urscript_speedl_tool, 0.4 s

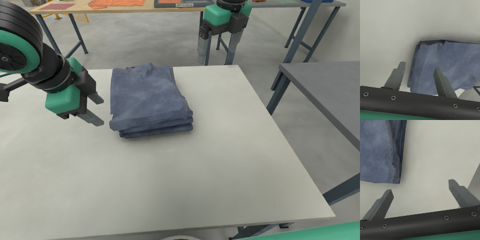R 109 206 470, -5 99 16, 85 -5 53, 108. L -206 279 301, 13 94 32, -22 -29 93, 55. Base. Head -7 46. Camera 1257, 0 72 69, 100 0 0

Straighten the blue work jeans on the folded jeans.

speedl(in_tool([-0.025, 0.007, -0.006, 0.02, -0.02, -0.04]), a=5) # right
rq_move(6) # right
speedl(in_tool([0.000, 0.000, 0.000, 0.00, 0.00, 0.00]), a=5) # left
rq_move(128) # left
set_base([0.000, 0.000, 0.000])
set_head([0.00, 0.00])
